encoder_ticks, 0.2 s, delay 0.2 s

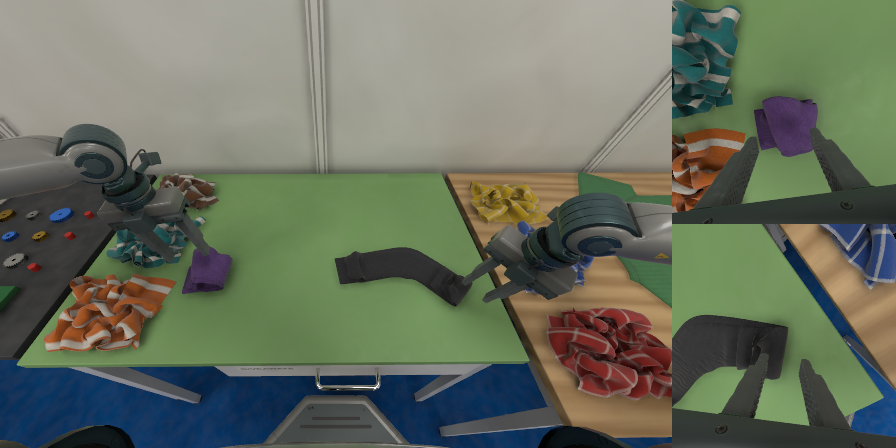R joints 101 76 -113 143 -103 70 -67, 398 -320 861, 14 14 -98, -69 -70 -20, 42. L joints 103 69 -106 127 93 -80 66, 464 341 906, 2 -8 -100, 14 -99 8, 70. Torso joints 648. Base. Head 0 48. Camera 133 0 1372, 67 0 -74, 0 -100 0
3200,2918,758,3678,875,2841,1281,42,3224,2833,843,3498,3109,1138,2798,70,648,0,0,2048,2049,2594

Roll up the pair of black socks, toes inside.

3172,2903,749,3669,841,2822,1295,42,3224,2833,843,3498,3109,1138,2798,70,648,0,0,2048,2049,2594
